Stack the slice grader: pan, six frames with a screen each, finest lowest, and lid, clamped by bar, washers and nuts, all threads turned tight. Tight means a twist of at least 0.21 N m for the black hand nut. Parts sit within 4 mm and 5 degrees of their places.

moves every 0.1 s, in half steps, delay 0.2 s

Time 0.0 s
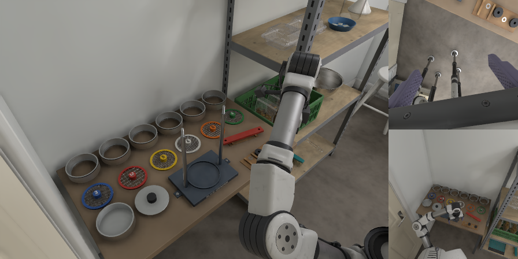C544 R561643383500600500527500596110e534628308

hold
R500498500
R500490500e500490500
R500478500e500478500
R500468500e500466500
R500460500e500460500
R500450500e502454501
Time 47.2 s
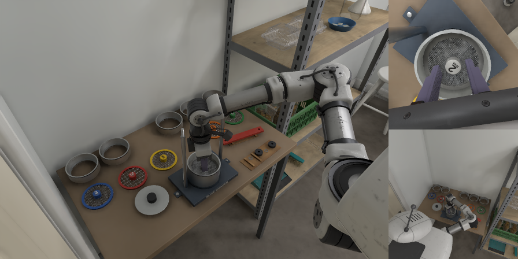C544 R506688401507600501511500401040e589607401

R489452546499474502484
R486474560499468502500
R484490567500464504500
R483498568500462504500
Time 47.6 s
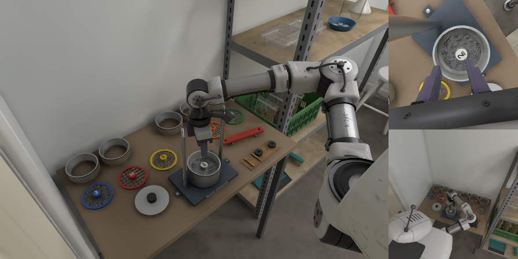C544 R505673407506600501522500403040e590602400

R483498568500462504500
R483498570499460502500
R485500569499460502500
R485500569498462504500
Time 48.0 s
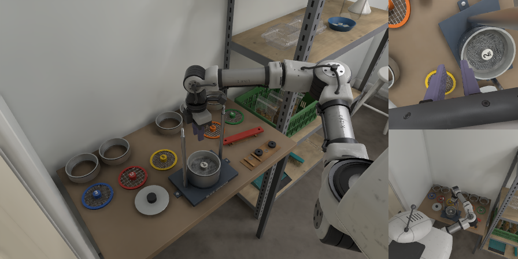C544 R502672422503600501548500412024e587606401

R483500568500462504500
R484506564500464504500
R486518559499466502500
R491534543500476500500
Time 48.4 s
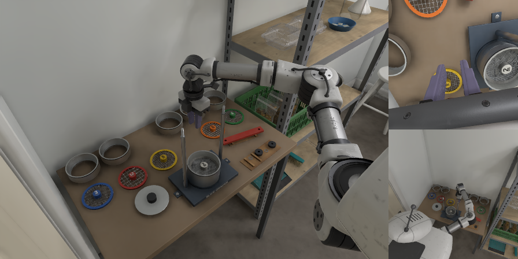C544 R499671437501600500571499430024e581611403

R494544524502486501500
R497536510
R500522504500498500500
R500510500
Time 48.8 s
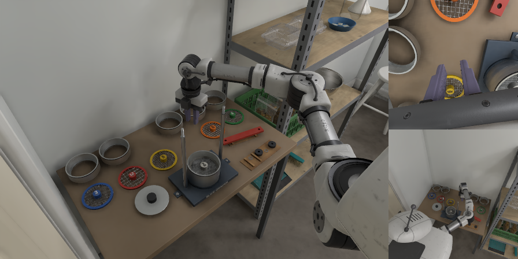C544 R496678446500600500583499444024e576616404

hold
hold
R500500500
B501500500
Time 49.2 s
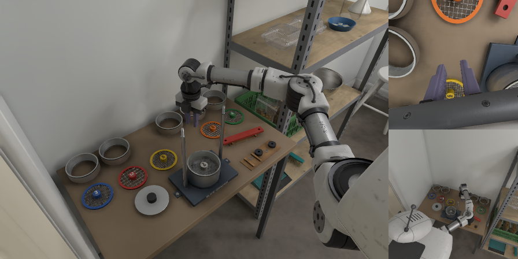C544 R496681446501600500583499445024e575618404

B510500500
B525500500
B539500500
B546500499
B542500499
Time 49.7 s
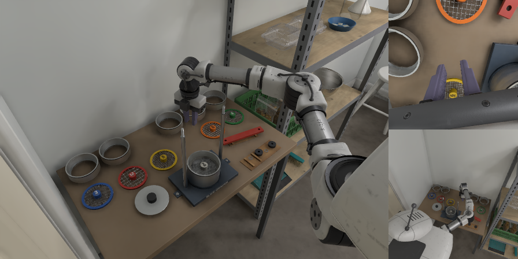C544 R494680449500600500583500445024e573618408

B530500500
hold
hold
hold
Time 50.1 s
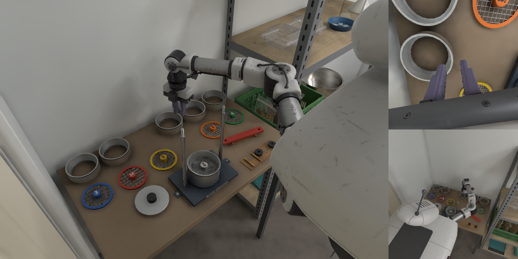C544 R483681464501600499583499445024e562618421

hold
hold
hold
hold
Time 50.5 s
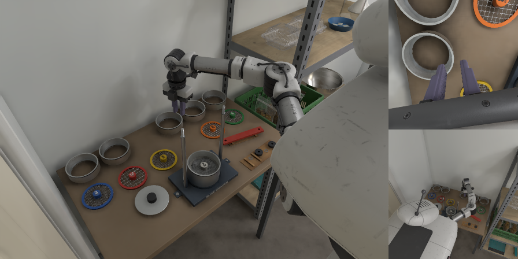C544 R483681463500600500583500445024e562618421

R500510500
R496524503
R495538504502500501500
R495542504
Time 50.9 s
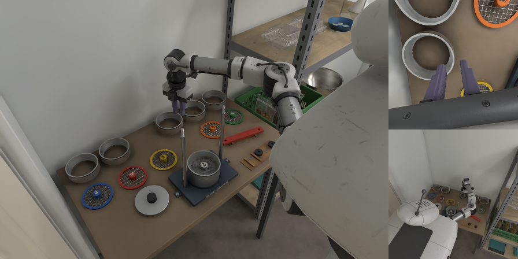C544 R483681464500600500583499445024e562618421

R498534504
R497520501
R499508502
hold
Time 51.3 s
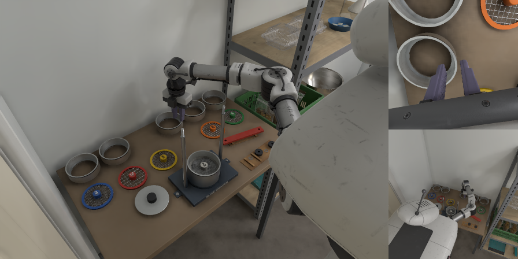C544 R482690464500600500583500445024e561622422

hold
hold
R502512496
R506526494
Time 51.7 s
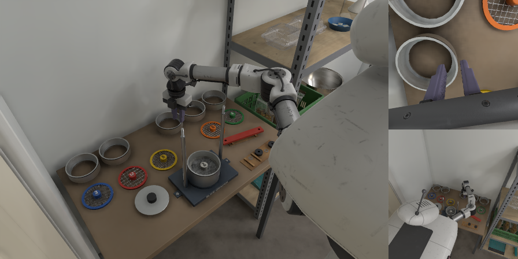C544 R482691465500600501583500445024e561623422

R506538494
R502542496
R501534498
R500522500
